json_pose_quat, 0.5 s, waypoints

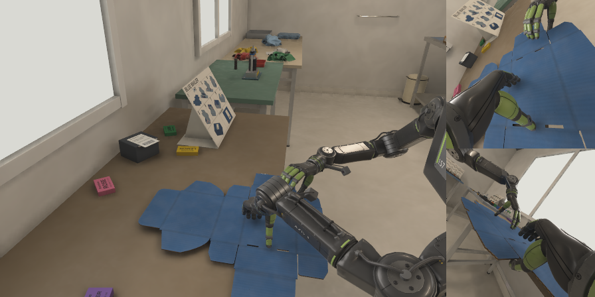R 467 -143 815, 43 60 -68, 40 55 74, 62, tips 15 8 124, 21 85 126, 4 85 125, -12 86 122, -28 87 109. L 552 62 823, 1 -2 -100, -34 94 -2, 96, tips 15 12 123, 21 -106 124, 4 -106 125, -13 -107 121, -28 -103 103. Base. Camera 530 797 1435, 16 -88 -44, -98 -18 0
{"right": {"position": [0.467, -0.143, 0.815], "rotation": [0.123, 0.285, 0.870, 0.382], "gripper": 0.062, "thumb": [0.015, 0.008, 0.124], "index": [0.021, 0.085, 0.126], "middle": [0.004, 0.085, 0.125], "ring": [-0.012, 0.086, 0.122], "little": [-0.028, 0.087, 0.109]}, "left": {"position": [0.552, 0.062, 0.823], "rotation": [0.001, -0.172, 0.985, -0.012], "gripper": 0.096, "thumb": [0.015, 0.012, 0.123], "index": [0.021, -0.106, 0.124], "middle": [0.004, -0.106, 0.125], "ring": [-0.013, -0.107, 0.121], "little": [-0.028, -0.103, 0.103]}, "base": [0.000, 0.000, 0.000]}

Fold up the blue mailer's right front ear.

{"right": {"position": [0.466, -0.126, 0.838], "rotation": [0.122, 0.285, 0.872, 0.379], "thumb": [0.015, 0.008, 0.125], "middle": [0.004, 0.086, 0.125]}, "left": {"position": [0.551, 0.062, 0.803], "rotation": [0.003, -0.170, 0.985, -0.013], "middle": [0.004, -0.107, 0.125], "little": [-0.028, -0.105, 0.102]}}
